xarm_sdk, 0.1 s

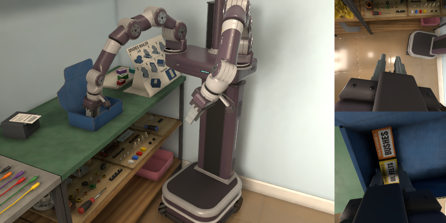R 563 -286 32, 4 -20 -98, -98 -21 0, 38. L 532 272 211, 3 -49 -87, -100 0 -4, 25. Base. Camera 1357 844 731, -69 -58 -44, -64 77 0
right.set_servo_cartesian([562.9, -285.5, 31.9, 179.9, -11.8, -77.6])
right.set_gripper_position(345)
left.set_servo_cartesian([532.3, 271.6, 211.4, -177.5, -29.1, -91.1])
left.set_gripper_position(222)
base.move(0.0, 0.0, 0.0)

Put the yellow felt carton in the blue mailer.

right.set_servo_cartesian([563.2, -288.2, 29.0, 179.9, -11.8, -77.6])
right.set_gripper_position(472)
left.set_servo_cartesian([532.2, 271.5, 211.4, -177.5, -29.1, -91.1])
base.move(-0.1, -0.2, 0.0)
